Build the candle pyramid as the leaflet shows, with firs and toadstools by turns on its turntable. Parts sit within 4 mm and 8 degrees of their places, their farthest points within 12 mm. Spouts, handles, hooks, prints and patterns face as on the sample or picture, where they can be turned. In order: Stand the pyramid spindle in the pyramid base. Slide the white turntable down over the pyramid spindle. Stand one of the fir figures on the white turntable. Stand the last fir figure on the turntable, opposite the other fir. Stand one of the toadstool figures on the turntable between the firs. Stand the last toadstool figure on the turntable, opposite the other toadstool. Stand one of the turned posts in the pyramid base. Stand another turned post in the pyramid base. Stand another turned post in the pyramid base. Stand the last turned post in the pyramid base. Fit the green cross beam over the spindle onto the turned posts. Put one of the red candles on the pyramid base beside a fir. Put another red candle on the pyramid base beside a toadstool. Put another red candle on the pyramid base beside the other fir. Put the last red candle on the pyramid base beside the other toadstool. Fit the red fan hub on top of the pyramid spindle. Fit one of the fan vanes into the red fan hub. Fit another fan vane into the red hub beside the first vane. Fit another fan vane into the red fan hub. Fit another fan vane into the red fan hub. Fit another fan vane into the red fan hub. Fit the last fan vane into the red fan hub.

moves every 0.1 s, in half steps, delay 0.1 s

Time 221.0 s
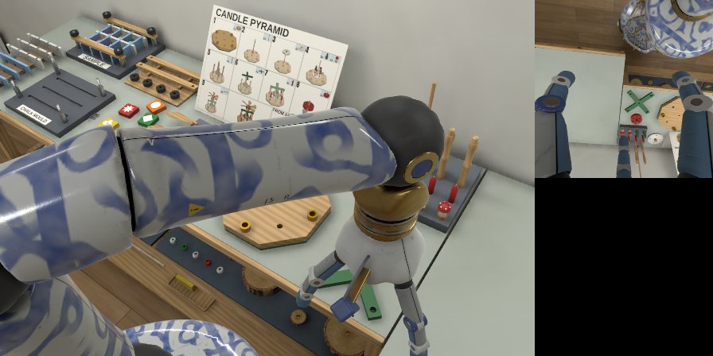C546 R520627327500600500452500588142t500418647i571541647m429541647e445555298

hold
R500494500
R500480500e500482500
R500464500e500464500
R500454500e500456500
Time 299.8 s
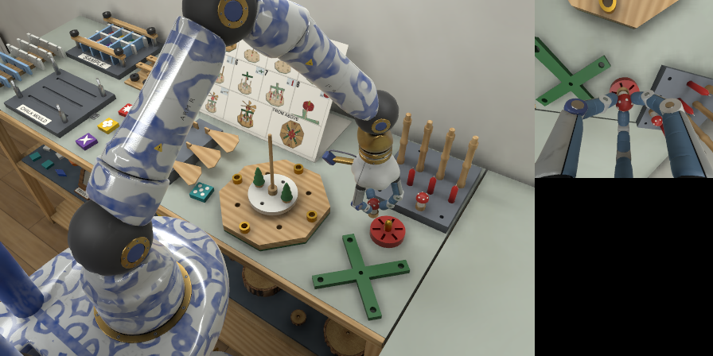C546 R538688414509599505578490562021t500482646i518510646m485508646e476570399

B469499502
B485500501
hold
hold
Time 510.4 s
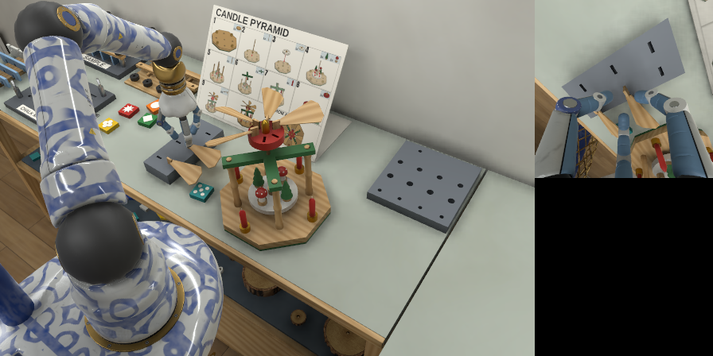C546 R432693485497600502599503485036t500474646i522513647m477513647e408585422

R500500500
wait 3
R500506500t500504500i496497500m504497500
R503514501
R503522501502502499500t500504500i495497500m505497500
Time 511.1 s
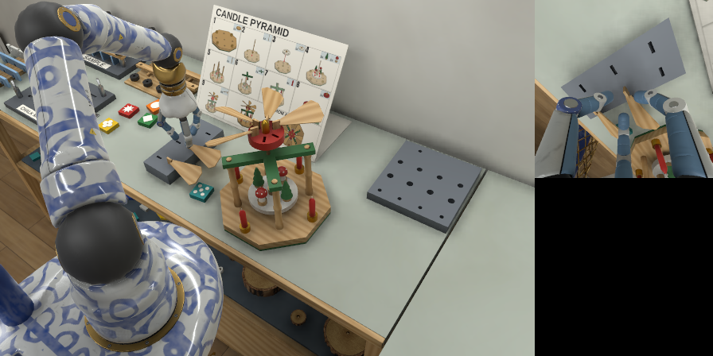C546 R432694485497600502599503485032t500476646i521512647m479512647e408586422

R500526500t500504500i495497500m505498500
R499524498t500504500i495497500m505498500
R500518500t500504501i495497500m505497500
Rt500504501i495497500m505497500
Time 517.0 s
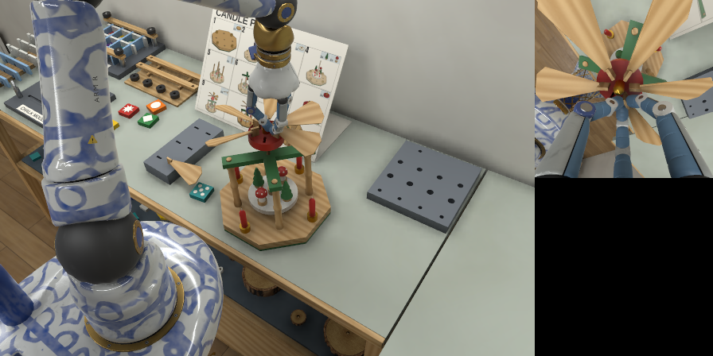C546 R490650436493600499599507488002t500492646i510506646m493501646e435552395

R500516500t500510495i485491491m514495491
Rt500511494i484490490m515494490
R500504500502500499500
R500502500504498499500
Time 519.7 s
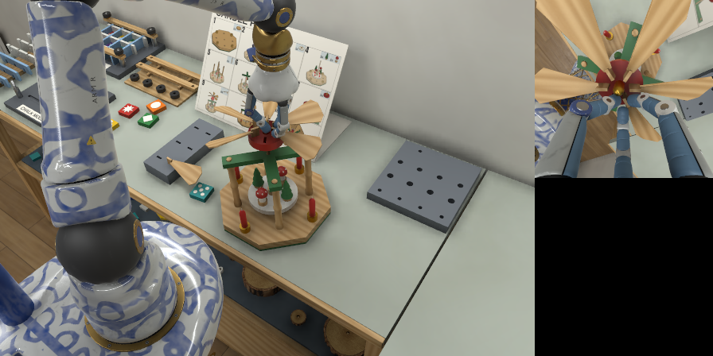C546 R490649436494600502599506491011t500486646i512507646m488505646e435551393

R501482502
R500492500m500501500
hold
hold
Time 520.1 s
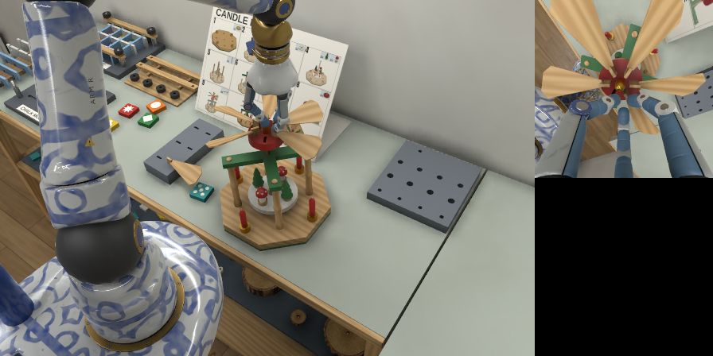C546 R490646436494600502599506491012t500486647i512507646m488507646e434550392

R498486501t500494500i505503500m495503500
R494472500t500488500i510505500m490506500
R480462498
R462460500500502500500
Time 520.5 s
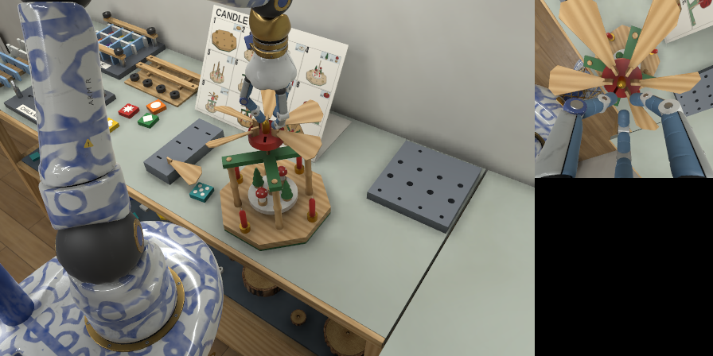C546 R489643436494600502599506491027t500478647i518510646m482510646e434549390

R437472501
R420490505500502500500
R409508510i501501500
R402520517500502500500
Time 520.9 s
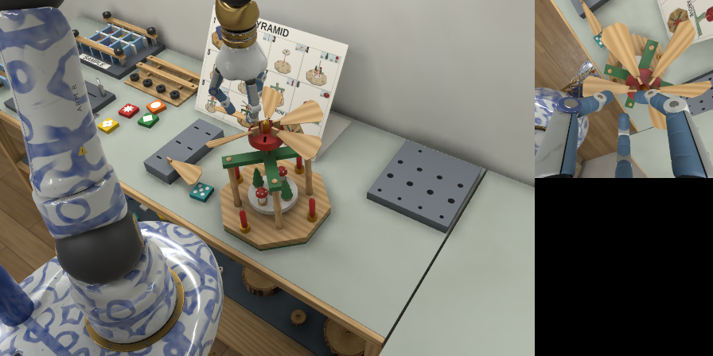C546 R475638437494600503599506489035t500474647i522512646m478513646e430545380

R400530524
R404536529500502500500
R409540538e458512526
R412542545500502500500
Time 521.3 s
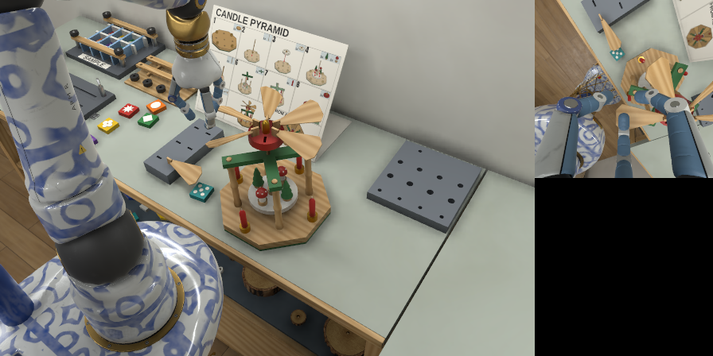C546 R456644441495600502599505488036t500474647i522513646m478513646e425544377

R417546550
R425552554502502499500
R432558557
R437564558500502500500
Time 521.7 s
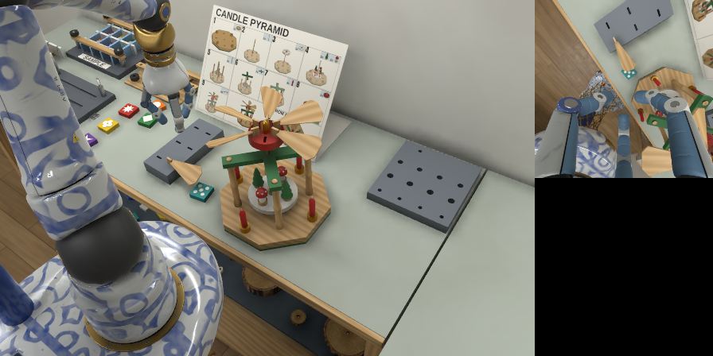C546 R436656454496600502599504487036t500474647i522513646m478513646e414550387

R447572557
R456578554503502501500
R465586549
R473592540502502499500
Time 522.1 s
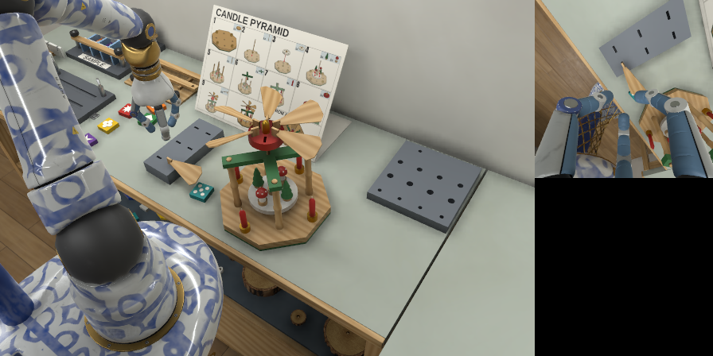C546 R425672466497600502599503486036t500474647i522513646m478513646e406561401

R482590529502502499500
R491578518e489550539
R498558507
R501538502
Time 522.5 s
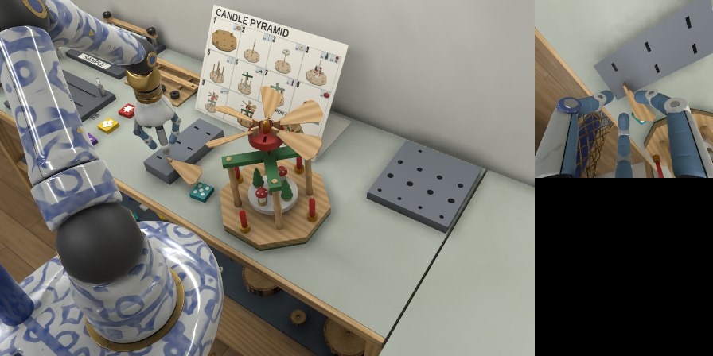C546 R421690471497600502599503485036t500474647i522513646m478513646e402574412

R503518501
hold
hold
R500498500500502500500
hold
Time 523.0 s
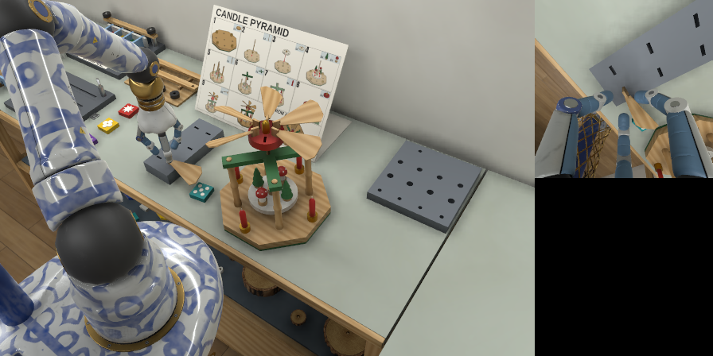C546 R421694472497600502599503485036t500474647i522513646m478513646e402577414

hold
hold
R502508499t500505500i497498500m504498500
R501516497502500499500
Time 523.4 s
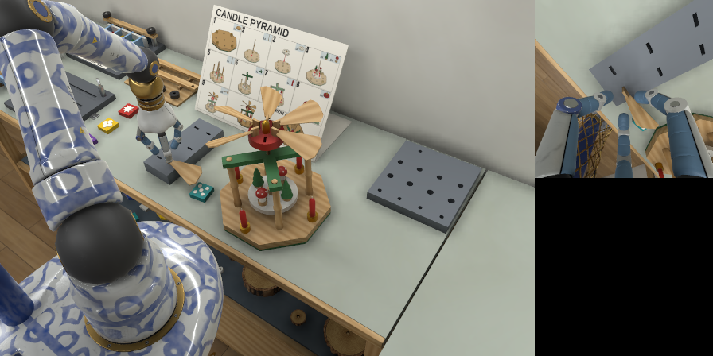C546 R421694472497600502599503484036t500474647i522513646m478513646e402577414

R499522498t500505500i497498500m504498500
R499524498t500505500i496498500m504497500
R500522500t500505500m504497500
R500516500t500505500i496498500m504498500
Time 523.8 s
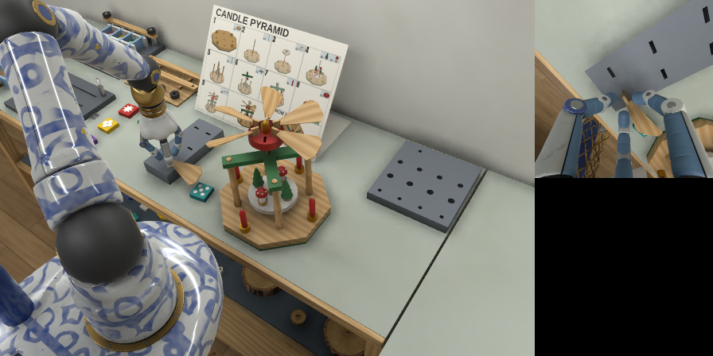C546 R421699472498600503599503484024t500481647i518511646m483510647e402579416

R500508500t500505500i496498500m504498500
Rt500505500i496498500m504498500
Rt500505500i496498500m504498500
R502500499t500505500i496497500m505497500
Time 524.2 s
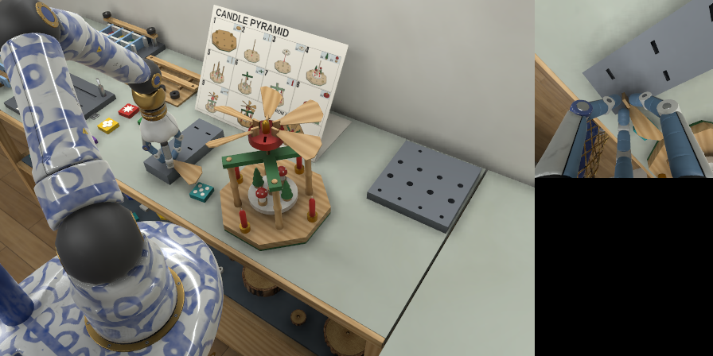C546 R421700472497600503599503484014t500487647i514509646m487507647e402580417

Rt500505500i496497500m505497500
Rt500505500i501500500m505497500
Rt500505500i501501500m506497500
Rm506497499
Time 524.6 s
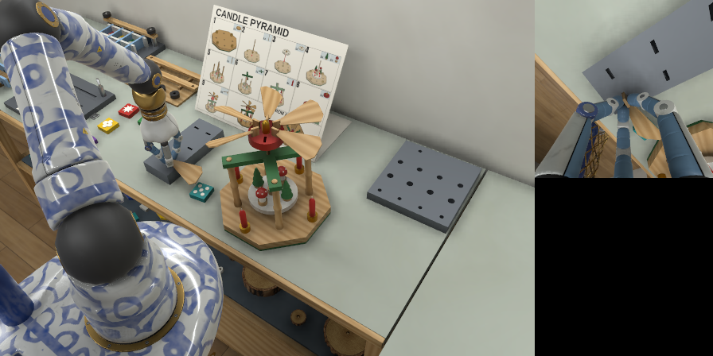C546 R421700472497600503599503484006t500492647i513507647m491504648e402580417

Rt500505496i492495496m507497495
Rt500510494i485492493m513494491
R501500502t500513491i481490489m517491487
R500488500t500509495i487493493m512495492
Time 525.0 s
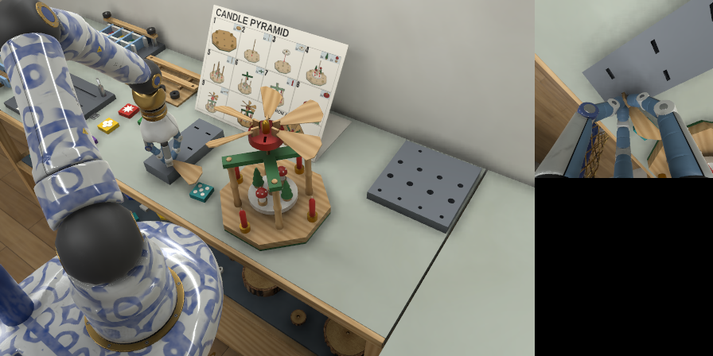C546 R421700472497600503599503484003t500494646i512506646m492503647e402580417

R500474500m512495493
R500458500499504498500
R502444499499510498500
R503426495500516500500
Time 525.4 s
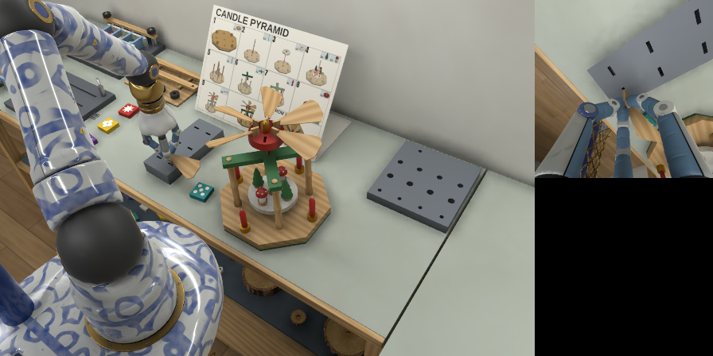C546 R421694472498600503598502482002t500494646i511507646m493503646e402577414

R505410490498522501500
R509402482498526501500t500510495i487492493m513494492
R515402476497526499500t500511494i485491491m515493491
R523404465497526499500t500512493i483490490m516492489e501452443
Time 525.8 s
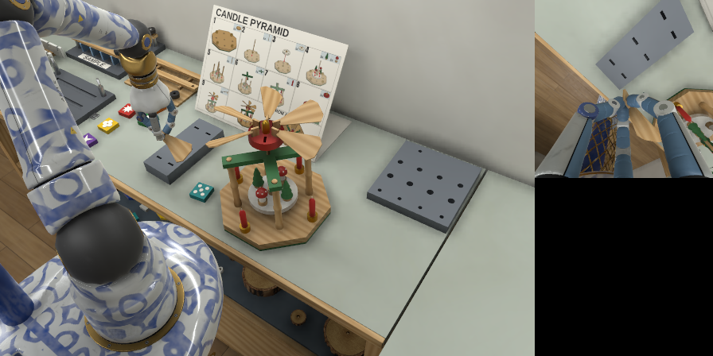C546 R423674469498600503594503465002t500494646i511507646m493503646e402567405

R528410457497526499500
R537416450497526499500i484490490
R546424445497526499500
R554434441498528501500
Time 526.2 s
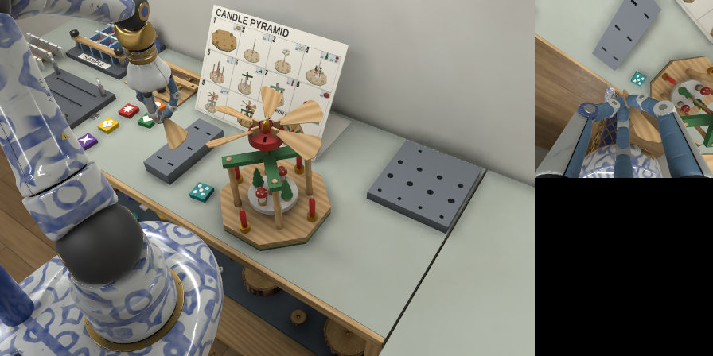C546 R429655459499600503585503448002t500494646i511506646m493502646e404556392

R562444438497528499500
R571456439497526499500
R580464443497526499500
R589470450497526499500e530484476
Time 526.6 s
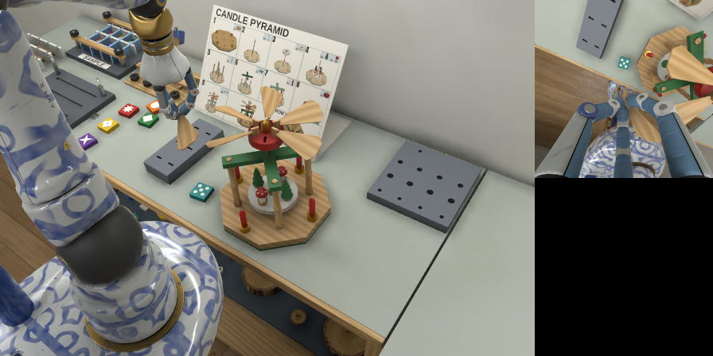C546 R443644445499600503573503431002t500494646i511506646m493502646e412547379

R593474455496526499500
R596478465497526499500
R598480473497526499500
R597486481497526497500
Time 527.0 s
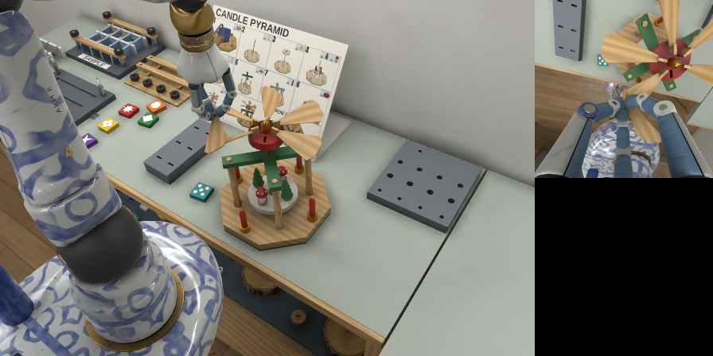C546 R464639436499600502558502418002t500494646i511506646m493502646e419544375

R589494488497524497500t500508495i489493494m511495493
R572512496499520498500t500510495i487492493m513494492
R554526497500516500500t500508495i489493494m511495493
R531530498499512498500
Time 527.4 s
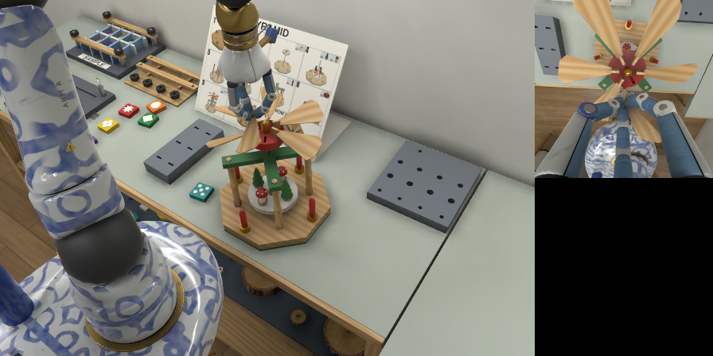C546 R481639434499600501543501410002t500494646i511506646m493502646e423547384

R515526500499508498500
R504516501
hold
hold
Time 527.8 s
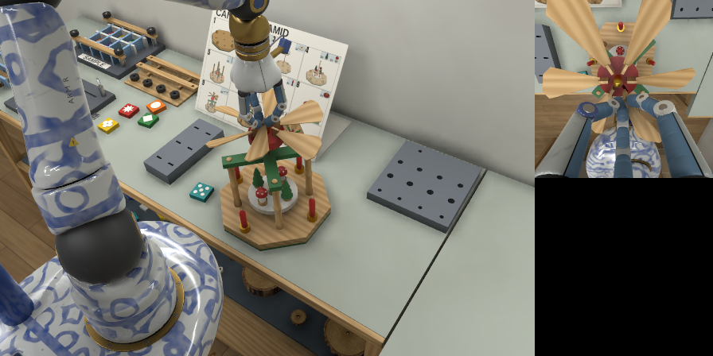C546 R484644434500600500538500408002t500494646i511506646m493502646e424550390

hold
hold
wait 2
R499504498503498501500
R499508498506496504500
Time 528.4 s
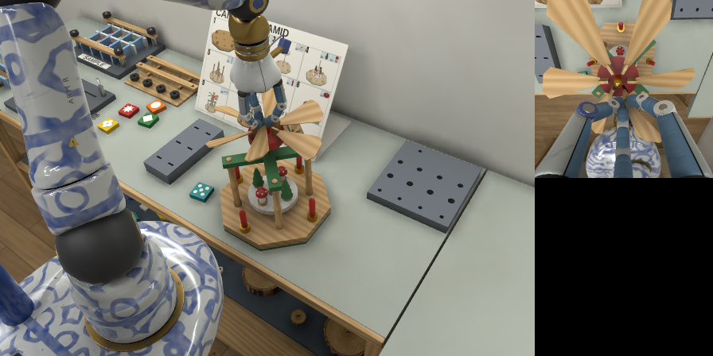C546 R484644434500600500539500408002t500494646i511506646m493502646e424550390

R502512499506496504500
R502514499506496504500
R500516500
R499516498
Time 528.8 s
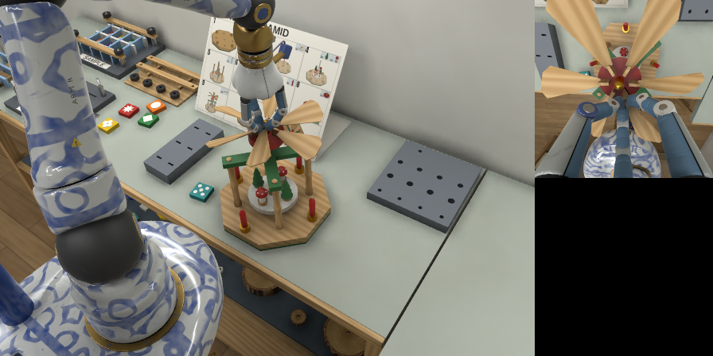C546 R484647434496600504541505409002t500494646i511506646m493502646e426549390

R498518501
R500518500
R500520500t500509495i488493493m512495493
R500520500t500511495i486492492m514494492
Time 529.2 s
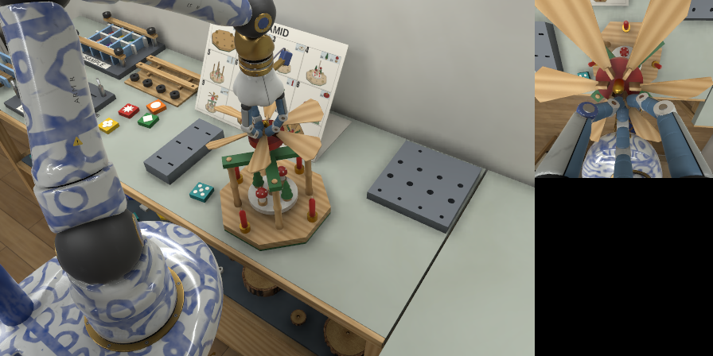C546 R484650434496600505541506409002t500494646i511506646m493502646e426550391

R500516500t500512494i485491491m515493491
Rt500512493i484491491m516493490
R498504501499500498500
R498500501499500496500
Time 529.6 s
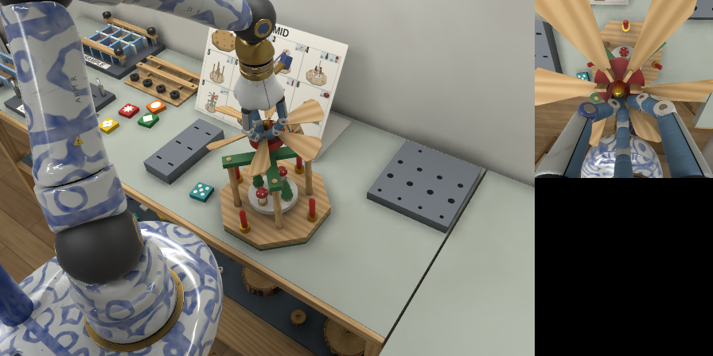C546 R484652434497600505541506409001t500494646i511506646m493502646e427551392

R498498501499498496500
R498496501499498496500
Rt500508496i489493494m511495493
hold
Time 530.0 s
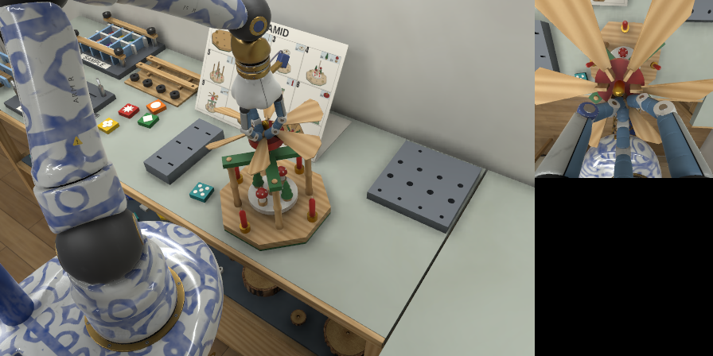C546 R484652434499600504542504410002t500494646i511507646m493503646e425550391

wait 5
Rt500504498i494496497m506498497
Rt500501500i499500500m501500500
Rt500499500i501500500m499500500
Rt500498500i501501500m499501500
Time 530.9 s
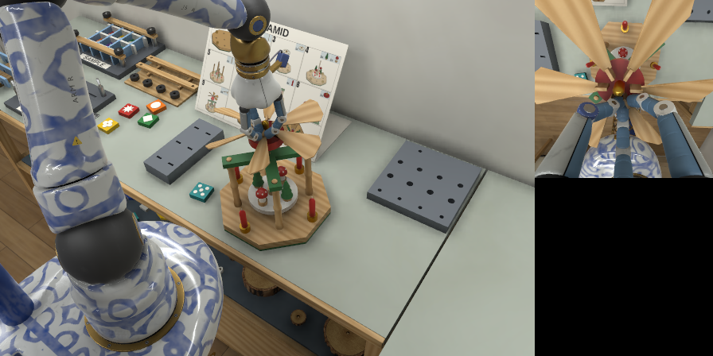C546 R484652434500600504542504409003t500494646i511507646m492503646e425550391

Rt500498499i501501499m498501499
Rt500497499i502502499m498501499
Rt500496500i502502500m498501500
Ri502502500
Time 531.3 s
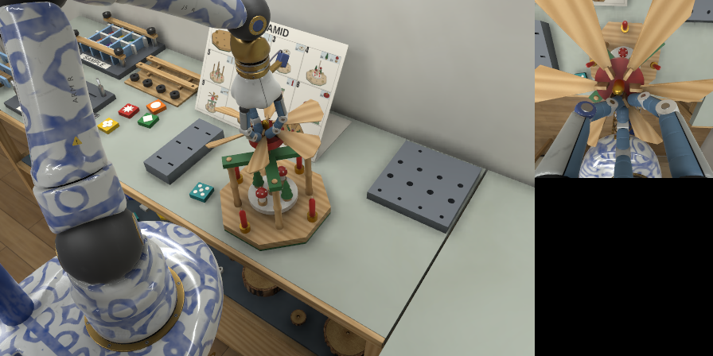C546 R484651434500600504542504409008t500491646i514507646m490504646e425550391

Rt500497501i501501500m499501500
Rt500497501i499499500m499502500
R500494500i497498500m499502500
R500482500t500497501i496498500
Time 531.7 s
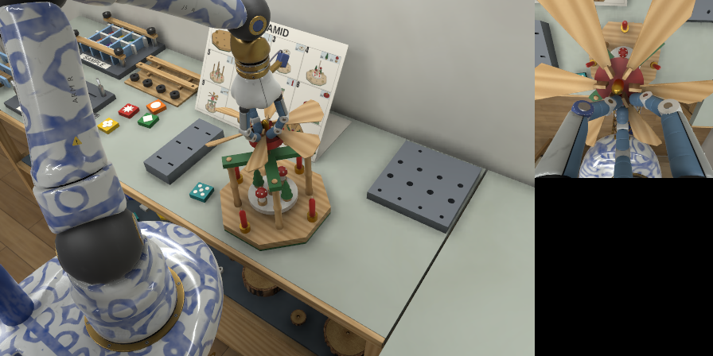C546 R484651434500600504542504409011t500489646i515509646m488504646e425550391

R500466500
R500450500t500498500
R500448500t500499500i500500501m500501500
R500458500
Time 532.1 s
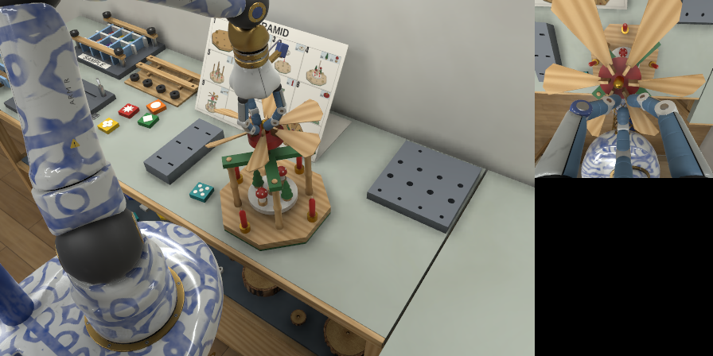C546 R484645434500600504542504409011t500486646i512507646m488506646e425548387

R500476500
R499490503m500501501
hold
hold
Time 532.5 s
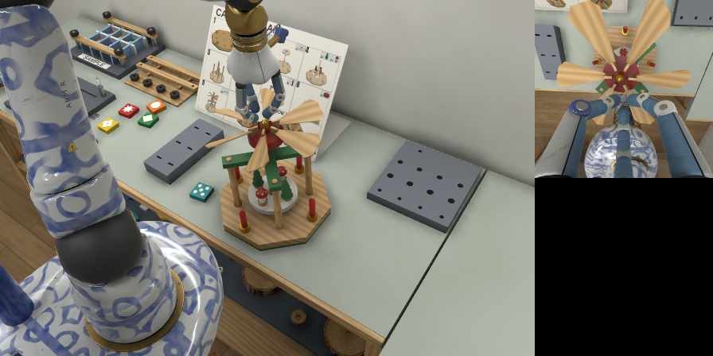C546 R484639434500600504542504409012t500486646i512507647m488507646e425547384

hold
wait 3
R503502501500496500500t500495500i505502499m495503499
R501504504499490498500t500489500i509505499m491505499
R502508508499482498500i509505500m491505500
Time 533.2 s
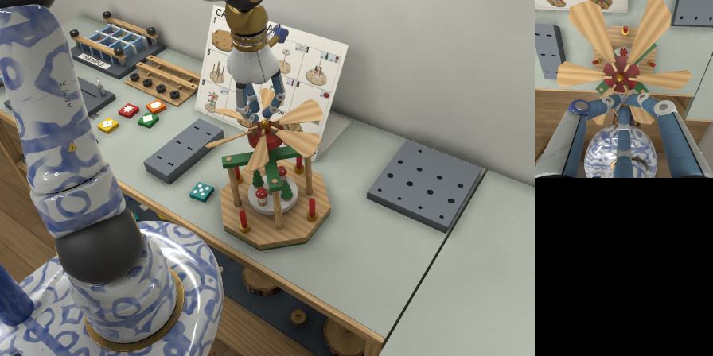C546 R484639434499600504543504410014t500485646i513508647m487508647e425547385

R504512511500476500500
R504516513498470501500
R505518515497466499500
R505518515497466499500
